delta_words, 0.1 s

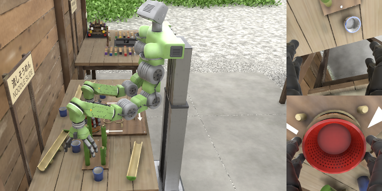R -330 1011 1515, 0 100 0, 70 0 -71, 120, tips 19 -69 147, 18 68 147, -18 68 147, -18 -68 147. L -290 878 1049, 0 100 0, 97 0 -22, 126, tips 18 74 147, 18 -74 147, -18 -74 147, -18 74 147. Base. Camera 1086, 1 47 88, 100 -3 0

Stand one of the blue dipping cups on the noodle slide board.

R up 4 open 1t500500499i500501499m500500500r500500500 L right 0 B500500500
